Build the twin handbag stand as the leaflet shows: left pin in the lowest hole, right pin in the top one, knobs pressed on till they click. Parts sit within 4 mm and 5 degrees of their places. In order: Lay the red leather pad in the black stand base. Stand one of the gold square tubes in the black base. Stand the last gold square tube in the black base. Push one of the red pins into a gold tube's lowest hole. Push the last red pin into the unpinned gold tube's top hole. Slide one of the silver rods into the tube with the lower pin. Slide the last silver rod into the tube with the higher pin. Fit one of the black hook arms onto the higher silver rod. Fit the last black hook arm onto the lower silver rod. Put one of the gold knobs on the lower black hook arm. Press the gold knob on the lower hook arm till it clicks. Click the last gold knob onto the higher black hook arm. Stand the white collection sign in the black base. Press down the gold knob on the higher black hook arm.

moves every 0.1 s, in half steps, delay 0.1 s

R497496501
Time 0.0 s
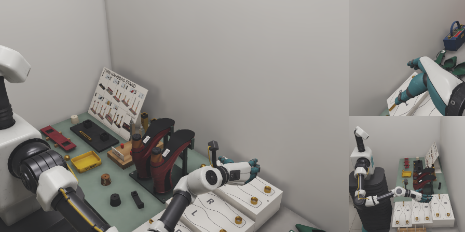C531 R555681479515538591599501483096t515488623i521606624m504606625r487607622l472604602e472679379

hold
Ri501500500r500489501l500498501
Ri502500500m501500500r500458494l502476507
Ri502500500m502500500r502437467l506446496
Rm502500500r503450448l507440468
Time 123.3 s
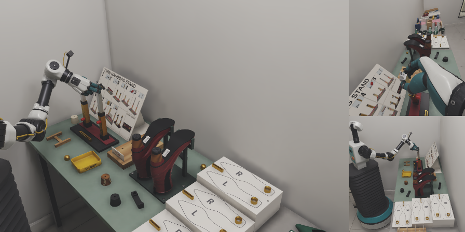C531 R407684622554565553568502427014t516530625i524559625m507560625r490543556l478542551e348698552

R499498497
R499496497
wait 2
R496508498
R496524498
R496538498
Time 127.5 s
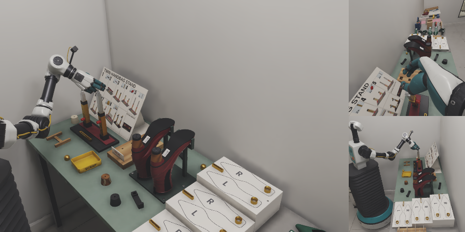C531 R413679619550569552568505427023t515529624i524567625m506566625r490540566l479539559e354695553

R587552458496502520500
R584562459495500522500
R579568459495500522500
R577572456495500522500
R574574452495502522500
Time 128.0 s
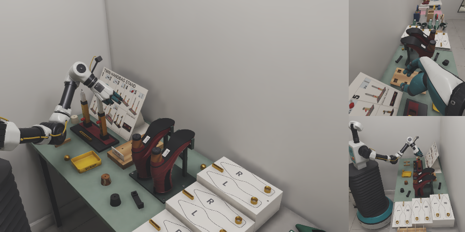C531 R433694611538578549566514426026t515526624i523567625m506567626r490540566l479539560e372700547

R572572452495502522500
R569572448495502524500
R564570444495502524500
R555562445495502524500
R546552452496502520500
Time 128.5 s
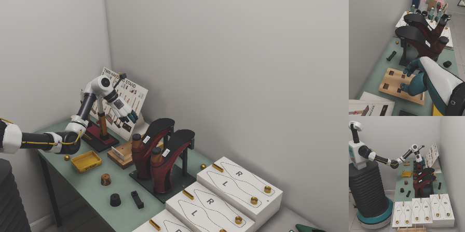C531 R451713599523586545561524425026t515526624i523567625m506567626r490540566l479539560e388703535

R533536462496502516500
R521524474497500512500
R511510485498500506500
hold
hold
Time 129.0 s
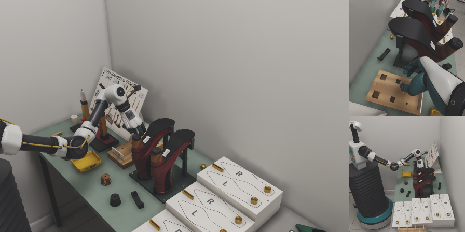C531 R459722591512590543557529423026t515526624i523567625m506567626r490540566l479539560e397703527

hold
hold
B505498500
B514494500
B524490499
B532487499
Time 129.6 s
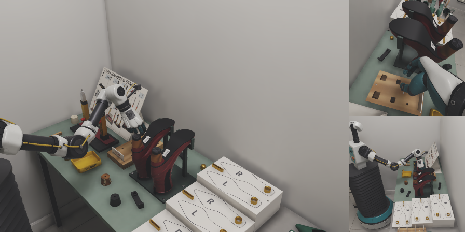C531 R459722591512590542557528423026t515526624i523567625m506567626r490540566l479539560e398703530

B539485499
B542484500
B541484500
B539485499
B535486499
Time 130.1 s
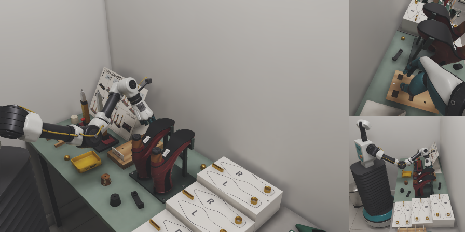C531 R470723610512590542557528423026t515526624i523567625m506567626r490540566l479539560e408703549

B528489500
B519492500
B509496500
hold
hold
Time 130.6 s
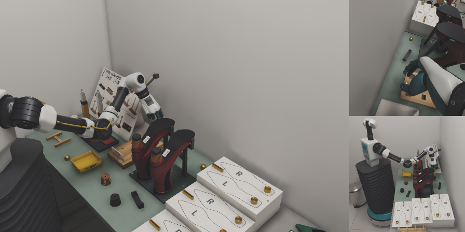C531 R478723624512590542557528423026t515526624i523567625m506567626r490540566l479539560e415703560

hold
hold
hold
hold
hold
